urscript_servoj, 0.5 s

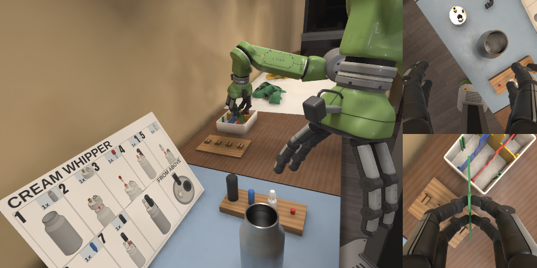R joints 36 -32 89 49 123 119 -72, 376 -498 132, -4 -32 -95, -99 12 0, 0, tips 18 -6 146, 18 6 146, -18 7 146, -18 -6 145. L joints -11 4 62 66 101 164 -151, 569 125 259, 26 3 -97, 10 -99 0, 126, tips 18 74 147, 18 -74 147, -18 -74 147, -18 74 147. Torso joints 797. Base. Camera 812 325 506, -27 -85 -45, -93 36 -11
servoj([0.6256, -0.5573, 1.5549, 0.8596, 2.1471, 2.0810, -1.2653]) # right
rq_move(255) # right
set_thumb([0.018, -0.006, 0.146]) # right
set_index([0.018, 0.006, 0.146]) # right
set_middle([-0.018, 0.007, 0.146]) # right
set_ring([-0.018, -0.006, 0.145]) # right
servoj([-0.1834, 0.0712, 1.0897, 1.1583, 1.7552, 2.8684, -2.6374]) # left
rq_move(0) # left
set_thumb([0.018, 0.074, 0.147]) # left
set_index([0.018, -0.074, 0.147]) # left
set_middle([-0.018, -0.074, 0.147]) # left
set_ring([-0.018, 0.074, 0.147]) # left
set_torso([0.797])
set_base([0.000, 0.000, 0.0000])

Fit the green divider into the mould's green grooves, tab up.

servoj([0.9513, -0.6298, 1.5610, 0.9264, 2.5405, 1.7996, -2.0055]) # right
set_thumb([0.018, 0.019, 0.131]) # right
set_index([0.018, -0.030, 0.121]) # right
set_middle([-0.018, -0.027, 0.122]) # right
set_ring([-0.018, 0.026, 0.123]) # right
servoj([-0.1837, 0.0734, 1.0863, 1.1593, 1.7559, 2.8669, -2.6364]) # left
set_base([0.000, 0.000, 0.0002])
